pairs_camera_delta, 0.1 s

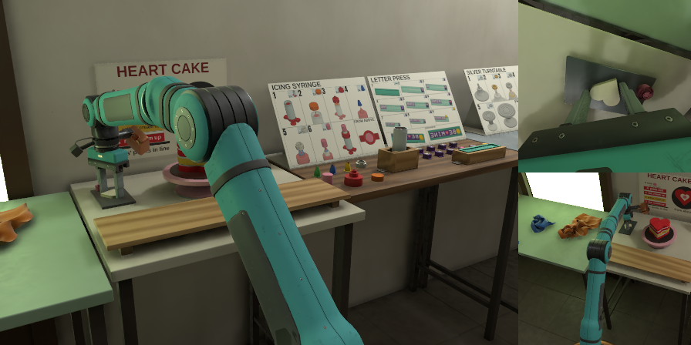R -405 52 1282, 1 95 31, -84 -16 51, 52. Camera 460, -1 -95 -30

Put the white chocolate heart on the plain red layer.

position x=+0 y=+0 z=+0 grip=-3
